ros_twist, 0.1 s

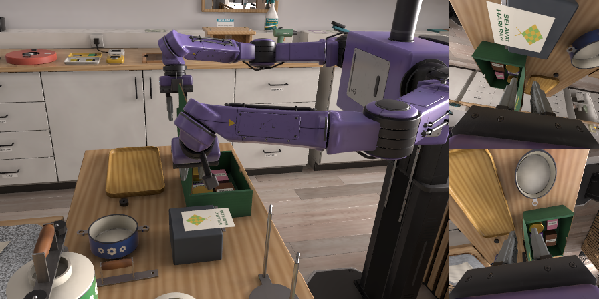R 653 -130 187, -2 25 -97, -100 -6 1, 30. L 637 209 176, 2 -59 -81, 100 5 -1, 30. Base. Camera 705 1001 603, -16 -89 -42, -99 16 3

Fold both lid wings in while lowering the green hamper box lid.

right_twist: {linear: {x: 0.000, y: 0.000, z: 0.000}, angular: {x: 0.00, y: 0.00, z: 0.00}}
right_gripper: {position: 0.026}
left_twist: {linear: {x: 0.000, y: -0.002, z: -0.004}, angular: {x: 0.00, y: 0.00, z: 0.00}}
left_gripper: {position: 0.026}
cmd_vel: {linear: {x: 0.000, y: 0.000}, angular: {z: 0.00}}
